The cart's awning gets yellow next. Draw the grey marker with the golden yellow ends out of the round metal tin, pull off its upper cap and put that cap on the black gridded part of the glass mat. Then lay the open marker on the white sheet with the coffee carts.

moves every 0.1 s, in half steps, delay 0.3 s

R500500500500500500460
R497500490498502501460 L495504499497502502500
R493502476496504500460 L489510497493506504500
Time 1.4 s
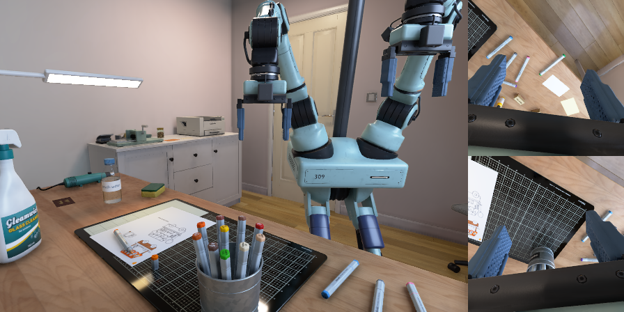C511 R517521403500600500600500495094e531436472 L592497388500600500600500495094e641441445

R486504453492508502472 L476520495487512510500
R479504429488512503500 L465530493480520514500
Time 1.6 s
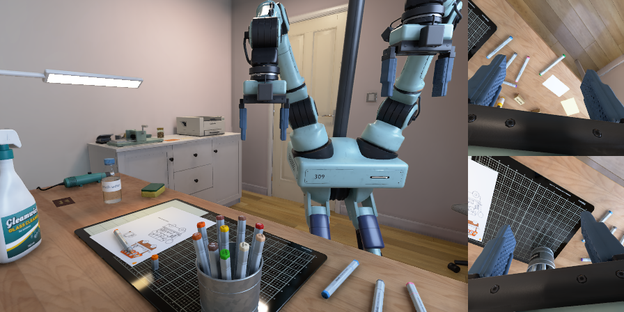C511 R517521403500600500600500495083e531436472 L592497388500600500600500495094e641441445

R472504407483516503500 L455538492475524520500
R467506389481518504500 L449542493471528522500
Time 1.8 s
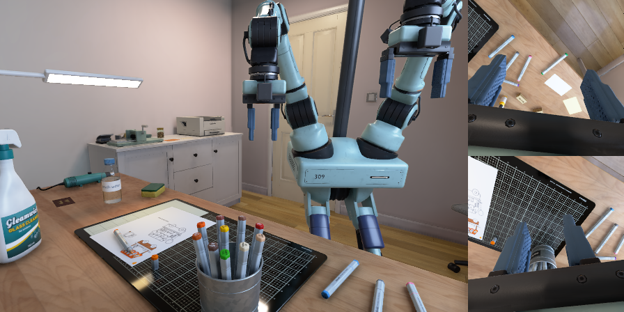C511 R516521401500600499600500494028e531436471 L591498388499600498600501493094e641440445

R464508382479520503500 L447542492469528523500
R462508378479520503500 L445544491469530523500
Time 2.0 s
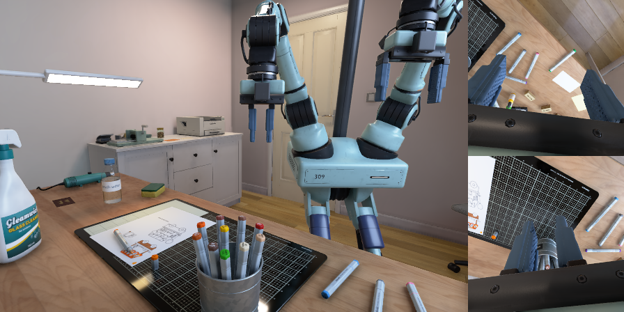C511 R514522395499600495600501490026e530437468 L588501387494600492599505487094e642440446

R461506376477520504500 L444544492469530523500
R459506377478522506500 L444544492469530523500
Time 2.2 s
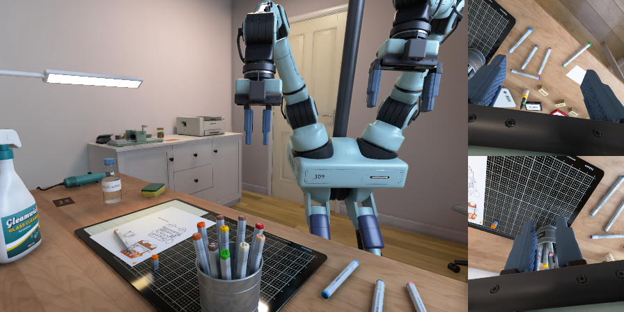C511 R511522386497599490599501485026e529440463 L584504387486598485597510479094e644438448

R461512379478522506500 L442542493468530524500
R460522382478522506500 L445542493468530524500
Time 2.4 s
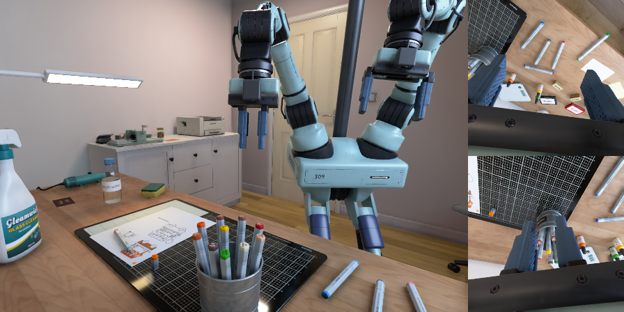C511 R508523375495599484598501479026e528444456 L579508386478595478594515469094e646438449

R466538399480518505500 L446540495469528523500
R473554423483516503500 L450538495473526521500
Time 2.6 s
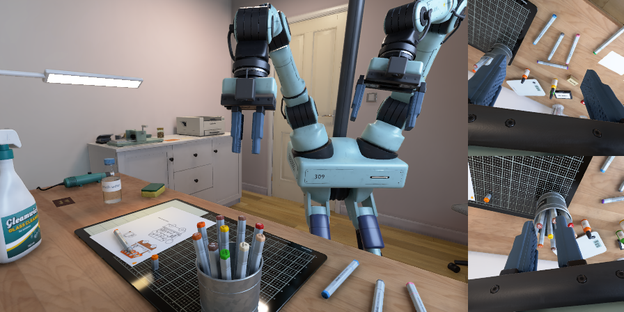C511 R504523365493597479596501473026e528449450 L574512385470591472590518460094e647438449

R482558450488512503500 L457530495476522519500
R487552470491508501500 L468522498483518515500
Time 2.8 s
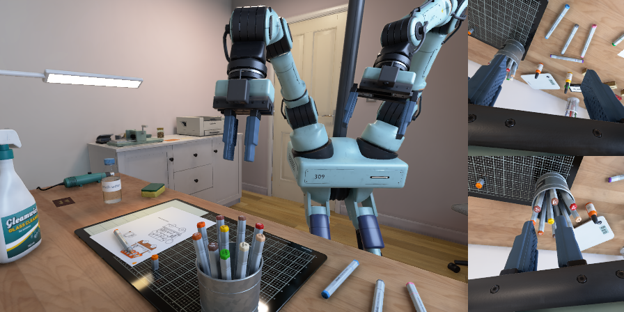C511 R501525355490596474594501467026e528455443 L570515385461586467585519450094e647438448

R494534485494504501500 L481512500489512509500
R496518493 L491506501
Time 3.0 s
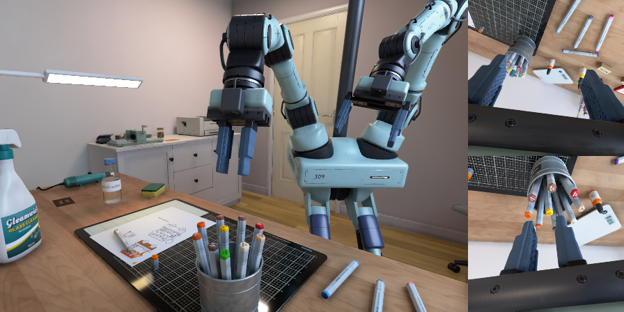C511 R499530349487595470593500463026e528460438 L565518384453580464579520443094e647438447

hold
R500502500
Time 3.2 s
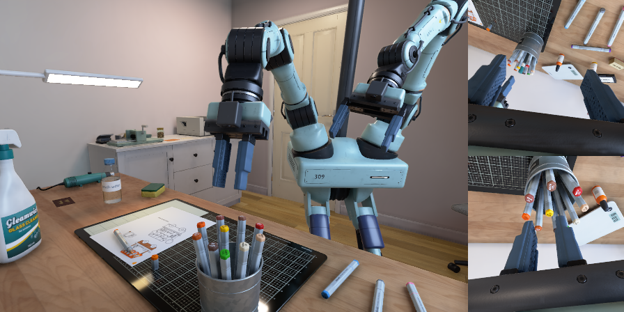C511 R497534347486594468592500460026e528464436 L563520384448577462575521438094e646439446

hold
hold
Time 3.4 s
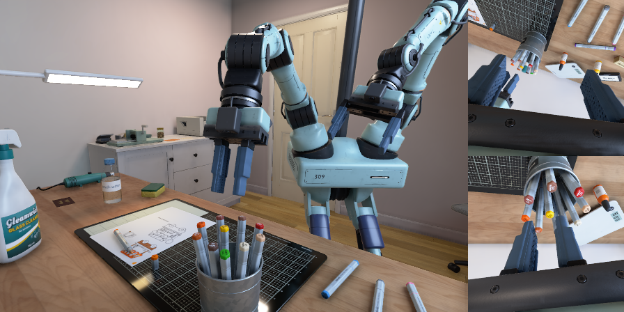C511 R497535347486593467592500460026e527464436 L562521384447576462574521436094e646440446

R501514490
R499530479
R497552472
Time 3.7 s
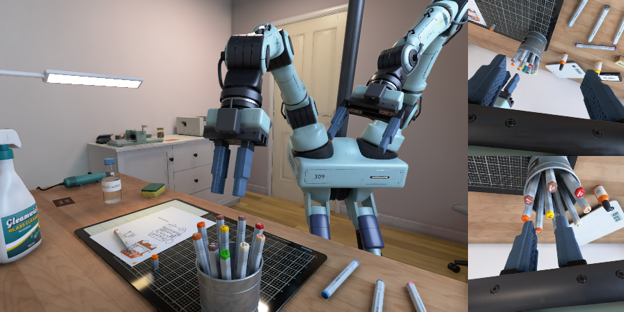C511 R497536347486593467592500460026e527464436 L562521384446575462574521436094e646440446

R494562471
R495560475
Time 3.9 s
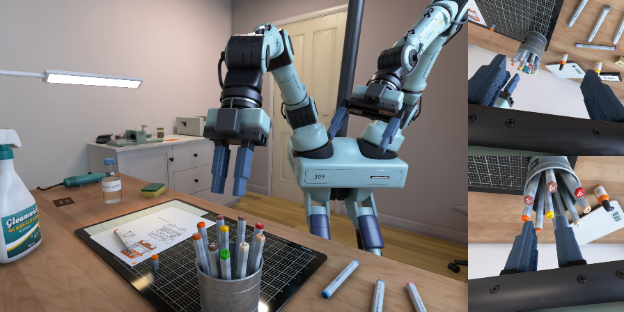C511 R497536346486593467592500460026e527465435 L562521384446575462574521436094e646440446

R495548480
R496530489
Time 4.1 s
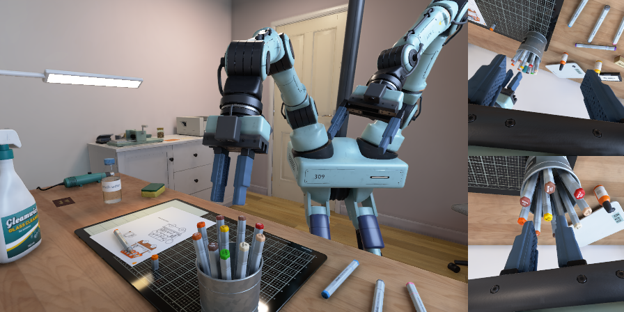C511 R497538345486593467592500460026e527469433 L562521384446575462574521436094e646440446

R496518493
hold
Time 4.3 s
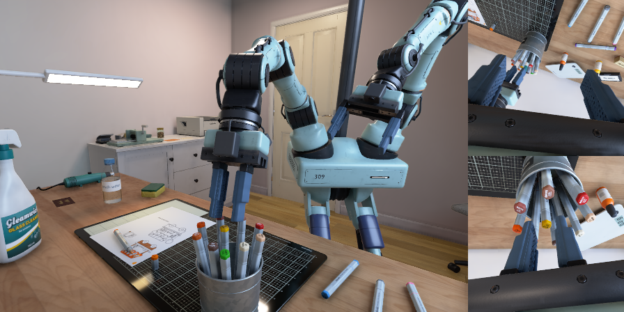C511 R496545342486594467592500460026e527473430 L562521384446576462574521436094e646440446

hold
hold
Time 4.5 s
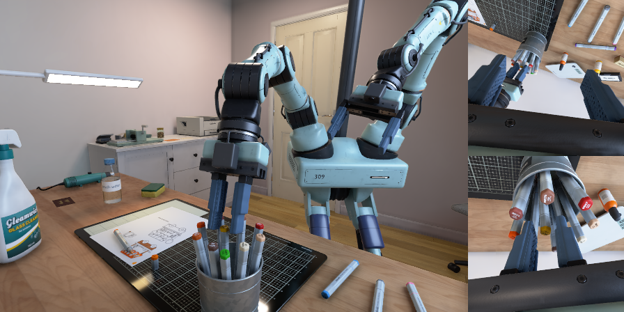C511 R496548340486593467592500460026e527476429 L562521384446576462574521436094e646440446

R500500500500500500474
hold
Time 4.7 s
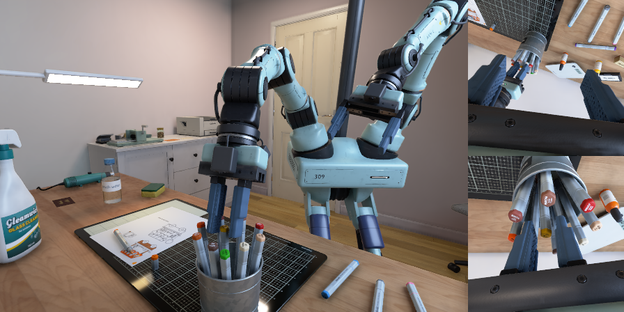C511 R496549340486593467592500460026e527477429 L562521384446575462574521436094e646440446

hold
hold
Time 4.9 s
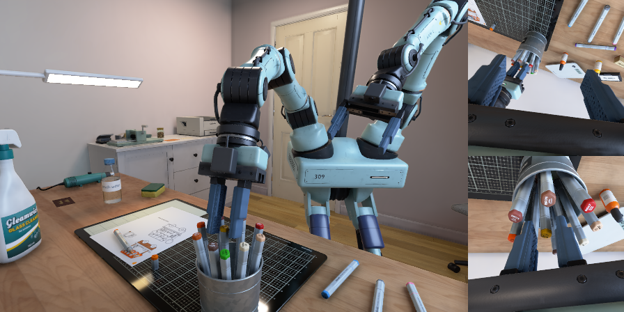C511 R496549340486593467592500460026e527477429 L562521384446575462574521436094e646440446

hold
hold
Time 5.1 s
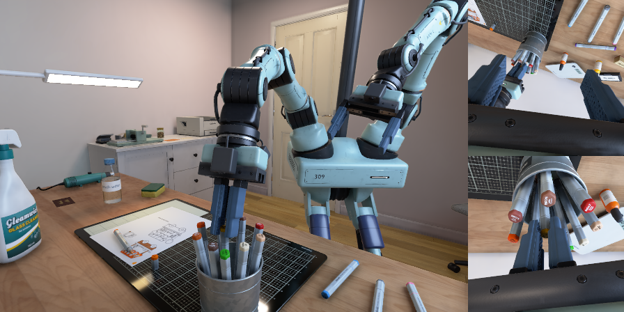C511 R496549340486593467592500460012e527477429 L562521384446575462574521436094e646440446

R501484502498500501500 L495504499497504502460
R502462503497500502500 L489508497493510504460
R504430507493500504500 L480516498489520509460
R503404510490500503500 L474520499486526511475
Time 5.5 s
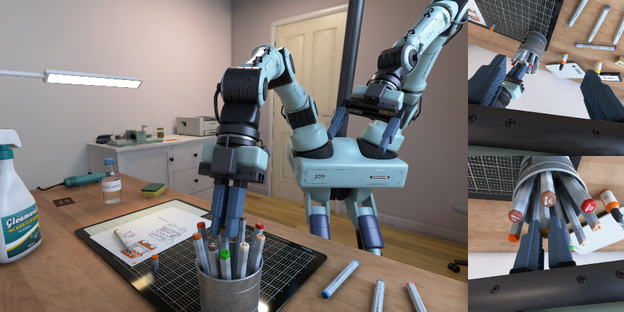C511 R496549340486593467592500460012e527477429 L562521384446575462574521436094e646440446

R505384513489500504500 L468524501482532513500
R506372515489500504500 L464526503480536514500
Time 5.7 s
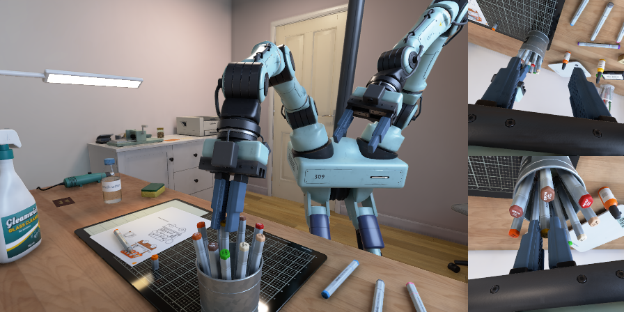C511 R496546340485593466592500460012e527475429 L561521384444574462572520433054e646440445

R508366516489500504500 L462528502480538517500
R512370523489500502500 L462528502478538518500
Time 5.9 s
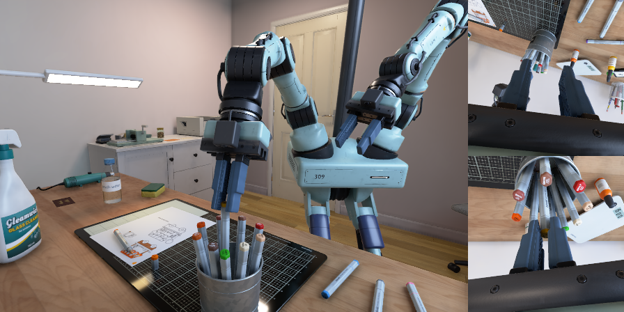C511 R496538341484592463592500460012e528470432 L559523384439570464565520427036e647442442

R526396547493498492500 L462526502478538518500
R542430578499496479500 L463526504478538518500
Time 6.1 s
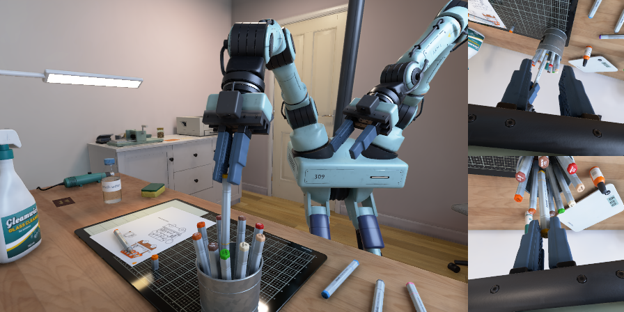C511 R497529342483590461592500460012e529463436 L556525384434567466559518421036e649446438

R559472602508494467500 L463526504480540517500
R566506614513492460500 L464526503480538517500
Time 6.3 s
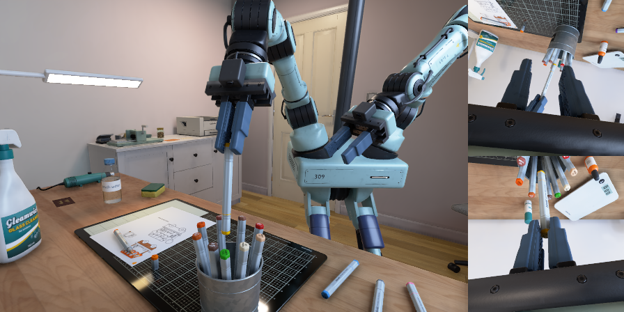C511 R498516344482589457592499460012e530458440 L552528385426560471546515413036e652451432

R572530617517492458500 L468524501480536517500
R572542617517492458500 L470520501481530516500
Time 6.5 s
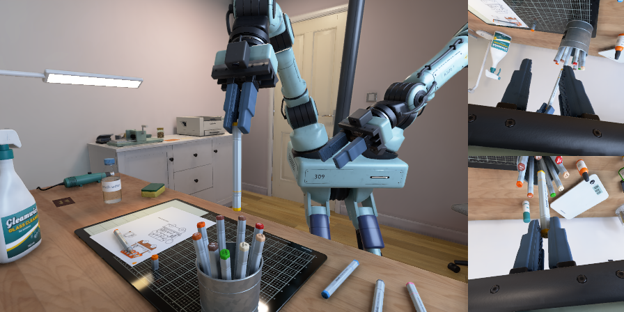C511 R502510351488589457592494461012e529451446 L549530385420555476535512407036e655459426

R568544611516492460500 L478514502486524511500
R561542599513492464500 L485510502489516509500
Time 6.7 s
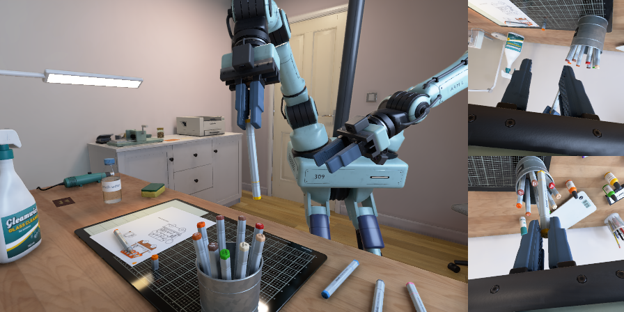C511 R508511360500592460592484463012e528446454 L546533386415550483524508403036e660471419

R546532577510494471500 L491506501494510506500
R533524555508496479500
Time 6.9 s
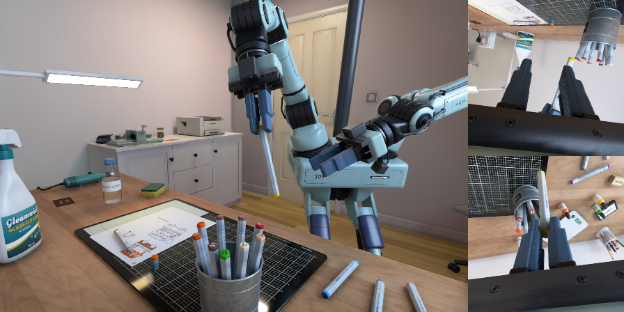C511 R512513368508592463590477464012e528442460 L544534386412546487517504401036e663484415

R518514531 L498500501500502500500
hold
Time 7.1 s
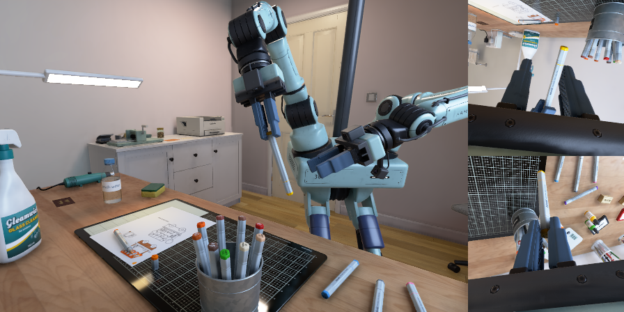C511 R519518378522592467588467465012e528440465 L542535386410543491510500401036e664492413

L500500500
hold
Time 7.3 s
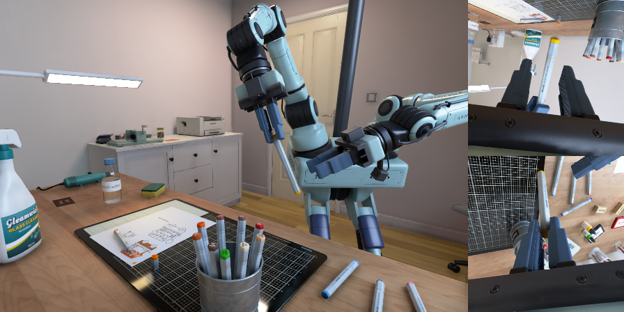C511 R521519382526591469586463465012e527439467 L542535386410542492509500400036e665495413

hold
L485502498500500500494
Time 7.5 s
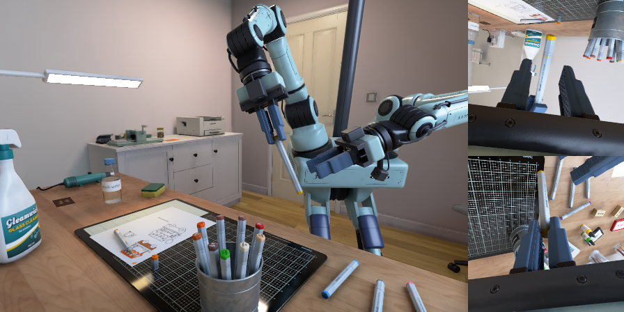C511 R522520383528591470586462465012e527439467 L542535386410542492509500400036e665495413

L467504496
L448506494
L436508494
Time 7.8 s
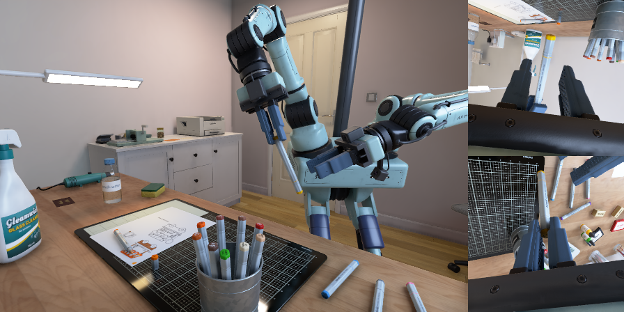C511 R522520384528591470586462465012e527439467 L542536386410542492509500400036e665495413

L440510494
L453512495
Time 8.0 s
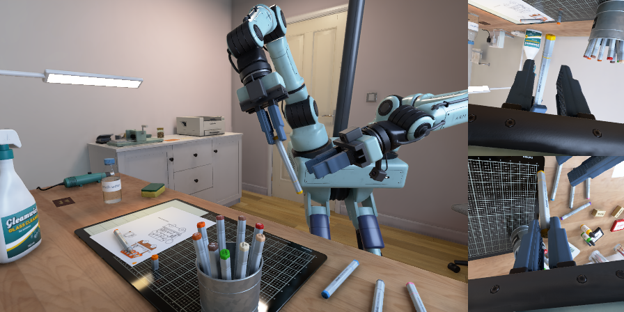C511 R522520384528591470586462465012e527439467 L540536386410542492509500400030e663496412

L472510496
L485506498
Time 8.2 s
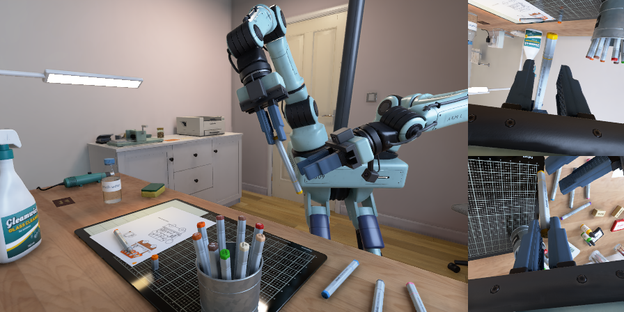C511 R522520383528591470586462465012e527439467 L536536385410542492509500400030e658496411

hold
hold
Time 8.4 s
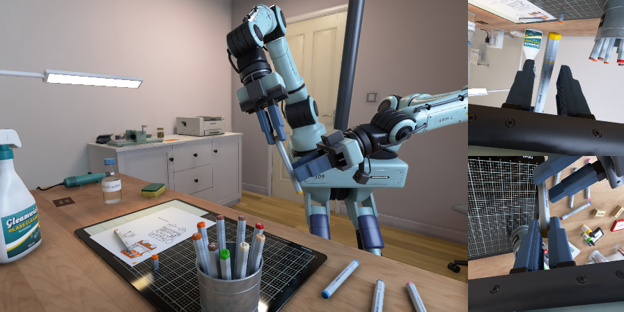C511 R522520383528591470586462465012e527439467 L531537385410542492509500400030e653497411

hold
L500500500500500500470
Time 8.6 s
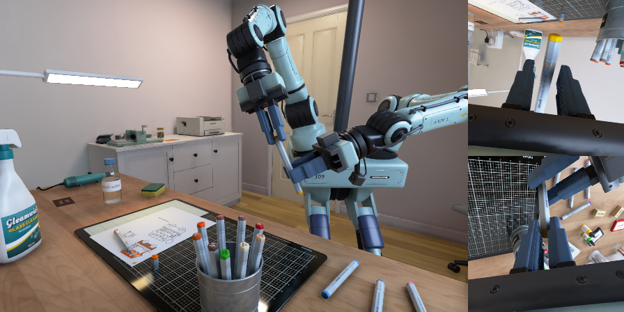C511 R522520383528591470586462465012e527439467 L528538385410542492509500400030e651498411

hold
hold
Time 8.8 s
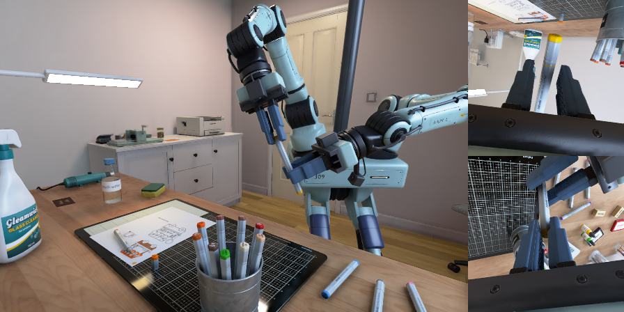C511 R522520383528591470586462465012e527439467 L528538385410542492509500400030e651498411

hold
hold
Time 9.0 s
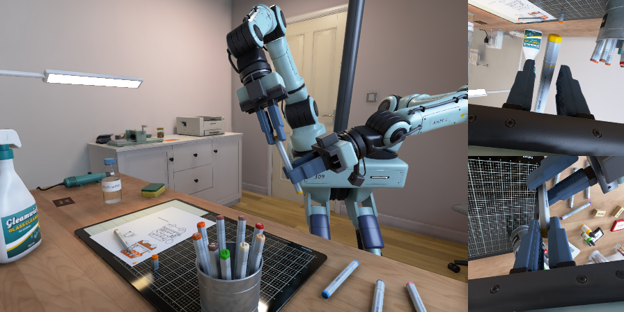C511 R522520383528591470586462465012e527439467 L528538385410542492509500400016e651498411

hold
R496492500 L500504500
R493484500 L503508501
R487474498 L504512500
R485466498 L509520499
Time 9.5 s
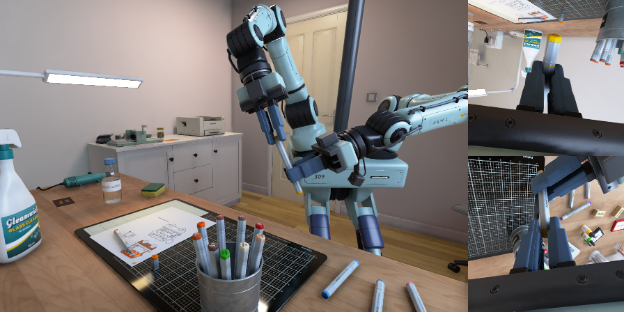C511 R522520383528591470586462465012e527439467 L528538385410542492509500400012e651498411

R479458496 L512528500
R476452495 L516536500
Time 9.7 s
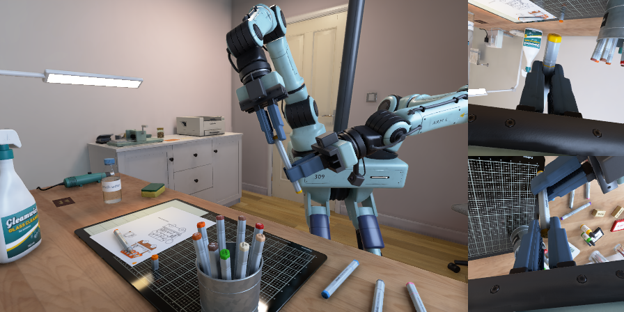C511 R522520384528591470586462465012e527439467 L528538385409542492509500400012e651498411

R479456496
hold
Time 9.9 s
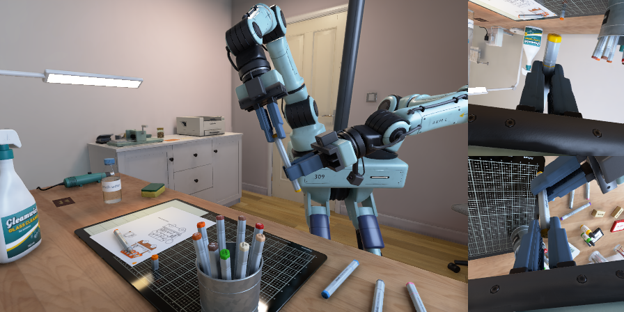C511 R522519384529591471586462465012e527439467 L527537385409541492509500400012e651498411

hold
hold
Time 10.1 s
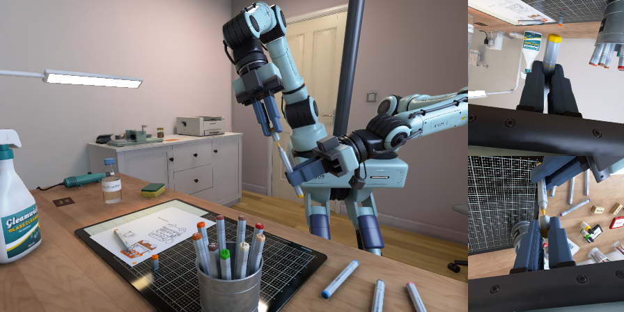C511 R520516383528591470586462465012e528439468 L529540385410543492509500400012e652499411

hold
R482502501498500501500 L503500501505498501500
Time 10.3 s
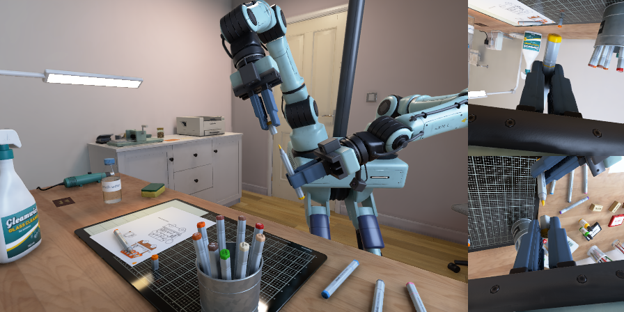C511 R519512383528591470586462465012e528438468 L529541385410542492509500400012e652500411

R459506501498498504500 L504500502513496502500
R428520501499496510500 L508500502524492505500
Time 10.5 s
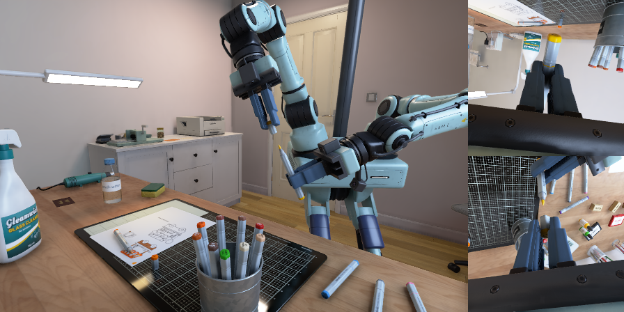C511 R519512383528591470586462465012e528438468 L529542385410542492509500400012e652500411

R411540499498496515500 L508498502534488506500
R414574500497494523500 L513500502541486506500
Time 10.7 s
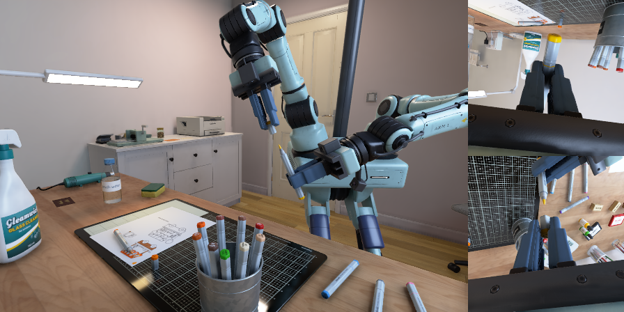C511 R517512383528591470586462465012e528438468 L530541385410542492509502400012e652500411

R428604501495492526500 L513500502545484506500
R448626503494492529500 L515500502545484506500
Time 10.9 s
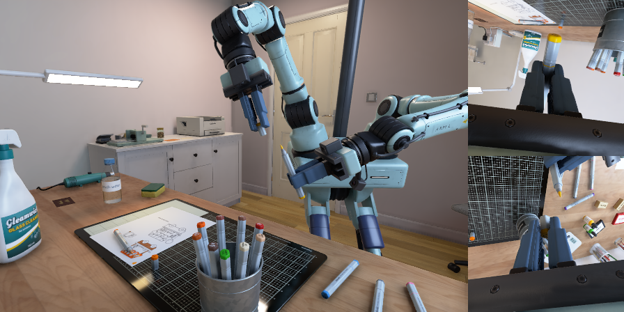C511 R511514383526592470587464467012e527439467 L530541385409542493512509401012e653500411

R462636502494492529500 L514498501545484506500
R466638502494492529500 L514498501546484507500
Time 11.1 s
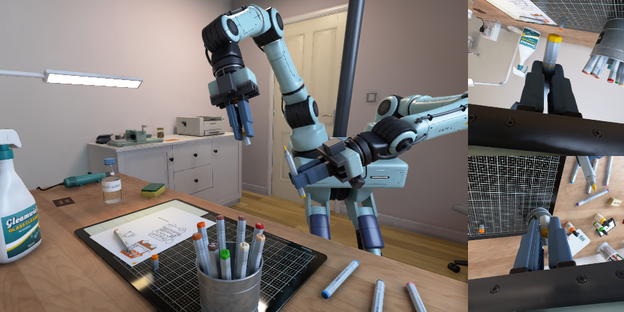C511 R504520384521593469590470468012e525441465 L531541385409541494516521403012e654501411

R470638501494492529500 L514498501548484506500
R472638500496492528500 L515498502548484506500
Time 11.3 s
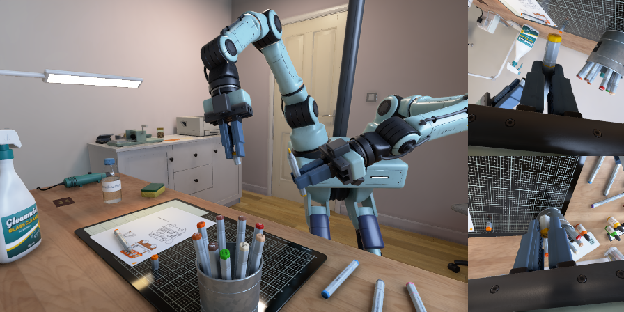C511 R500531384514594468593477471012e523443463 L533541385409541495520534408012e655501411

R472636500496492528500 L514498503546484507500
R479626501496494521500 L514498501545484506500
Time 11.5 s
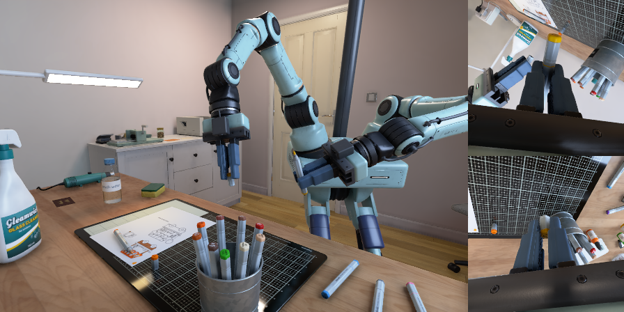C511 R497543384507594467595484474012e522446460 L534541385408540496523546414012e657502411

R487614501497496514500 L514498501545484506500
R493590500498498508500 L513498502544486507500
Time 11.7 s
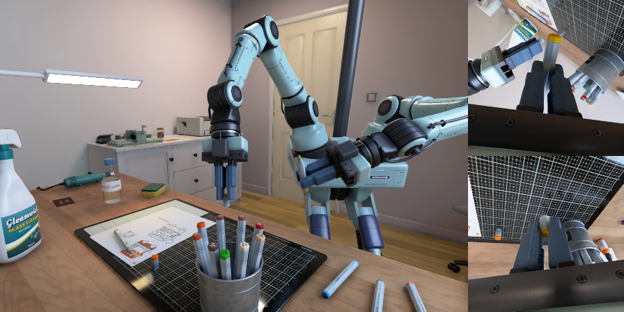C511 R494555384500594466597492476012e520449456 L535541385408539498526558423012e658503411

R498568501 L512498500541486506500
R500546500 L510500501531490505500
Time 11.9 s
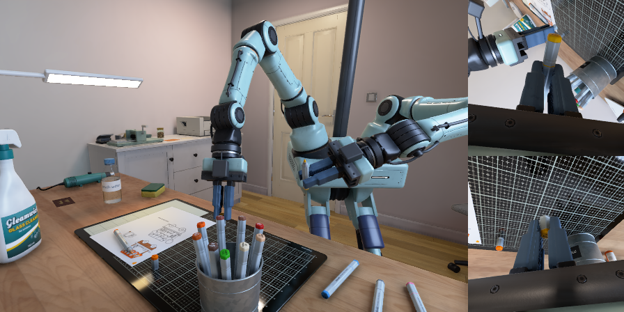C511 R493565384494594465598498478012e518454452 L536541385407538499529568433012e659503411

R500532500 L507500500523492503500
R500518500
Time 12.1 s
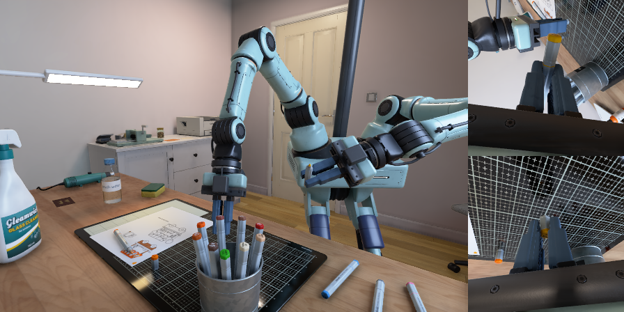C511 R492573384493593465598500478012e516459448 L537541385407537499531577443012e661503411

hold
hold
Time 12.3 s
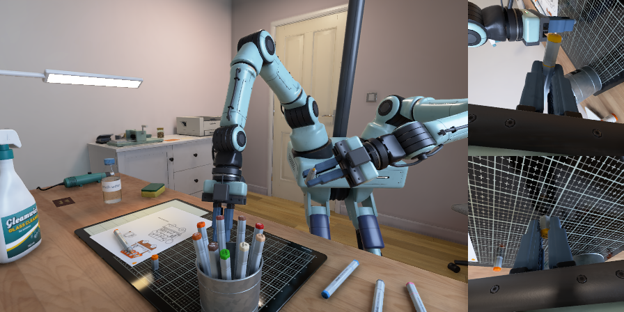C511 R492577384492593465598500479012e516462446 L538541385407536500531582452012e662504411

hold
R500500500500500500500
